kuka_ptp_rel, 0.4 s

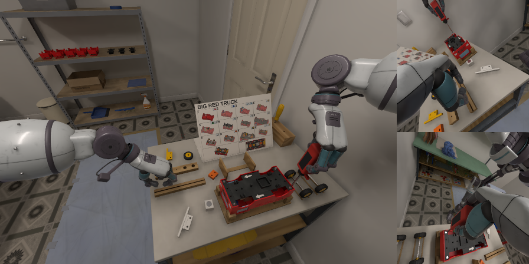R joints 133 63 -117 109 127 -101 -124, 519 -348 276, 1 0 -100, -97 23 -1, 38, tips 25 27 153, 33 82 155, 9 88 154. L joints 106 64 -106 124 95 -40 -32, 517 151 116, 0 -1 -100, -12 99 -1, 4, tips 24 -41 134, 27 -76 136, 9 -54 93. Torso joints 491. Base. Camera 193 2 665, 76 2 -66, 2 -100 0

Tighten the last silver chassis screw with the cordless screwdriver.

R: PTP_REL {A1 0.49, A2 0.20, A3 0.47, A4 0.18, A5 0.45, A6 -0.71, A7 0.42}
R: GRIP(23.1)
R: SET_thumb({thumb_x -1.0, thumb_y 0.1, thumb_z 0.0})
L: PTP_REL {A1 0.00, A2 0.05, A3 0.00, A4 0.06, A5 -0.03, A6 0.01, A7 0.01}
